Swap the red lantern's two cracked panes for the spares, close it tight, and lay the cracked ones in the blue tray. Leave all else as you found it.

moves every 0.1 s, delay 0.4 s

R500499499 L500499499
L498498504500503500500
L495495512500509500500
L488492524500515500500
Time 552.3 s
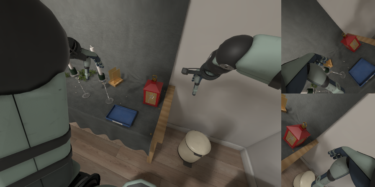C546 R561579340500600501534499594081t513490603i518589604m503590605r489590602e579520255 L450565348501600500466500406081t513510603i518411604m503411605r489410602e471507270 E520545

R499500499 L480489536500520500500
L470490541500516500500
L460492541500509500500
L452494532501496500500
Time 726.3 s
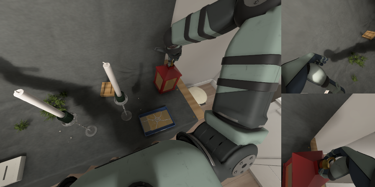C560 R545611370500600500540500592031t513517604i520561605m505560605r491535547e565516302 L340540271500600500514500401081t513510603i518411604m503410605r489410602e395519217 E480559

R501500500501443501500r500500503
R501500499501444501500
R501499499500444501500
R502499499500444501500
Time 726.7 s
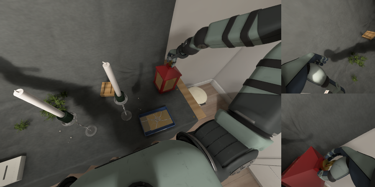C559 R545611370500600500460500592039t513514604i520565605m505566605r491534554e586523297 L340540271500600500514500401081t513510603i518411604m503410605r489410602e394520217 E480559

R501499499500444500500
R501499499500444500500
R500499499500444500500
R501500498500444500500
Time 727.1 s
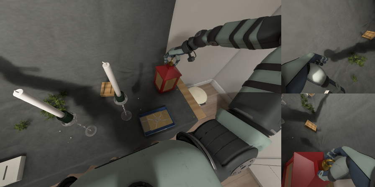C559 R545611370500600500405499531038t513514604i520565605m506565605r491534556e585531305 L340540271500600500514500401081t513510603i518411604m503410605r489410602e394520217 E480559

R501500498500444500500
R501499498499447500500
R501499498499459500500
R501499498500473500500
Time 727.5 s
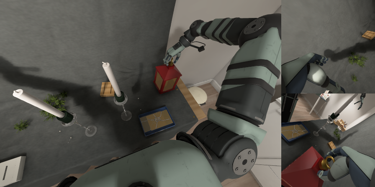C560 R545611370500600501413500450038t513514604i520565605m506565605r491534556e573542318 L340540271500600500514500401081t513510603i518411604m503410605r489410602e394519217 E480559

R501499498500487500500
hold
hold
R501499499500500500500
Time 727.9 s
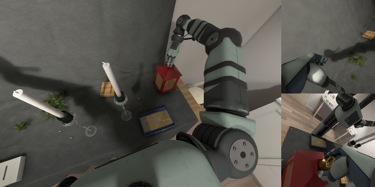C560 R545611370499600500465500406038t513514604i520565605m506565605r491534556e562552324 L340540270500600500514500401081t513510603i518411604m503410605r489410602e395519216 E480559

hold
Rt500502500i500498500m500499500
R501500498t500505500i500495500m500496500
Rt500508500i500492500m500492500
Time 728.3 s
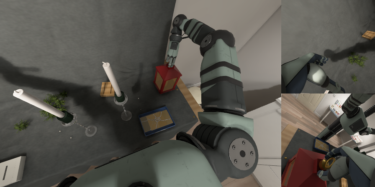C560 R545611370499600500472500404038t513514604i520565605m506565605r491534556e561552324 L340540270500600500514500401081t513510603i518411604m503410605r489410602e395519217 E480559

Rt500510500i500490500m500490500
Rt500504500i500498500m500499500
Rt500498500i500499500m499500500
Rt500504499i500497499m500498499
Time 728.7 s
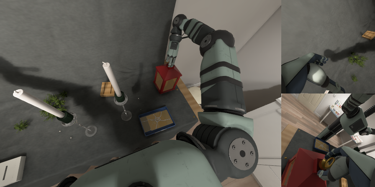C560 R545611370499600500472500404033t513516604i520562605m506563605r491534556e561552324 L340540270500600500514500401081t513510603i518411604m503410605r489410602e395519217 E480559

Rt501511497i499493498m500494498r500500498
Rt501515496i499491498m500492498
Rt501511497i499493498m500495499r500500497
R501499499500504500500
R501500499500523500500r500500498
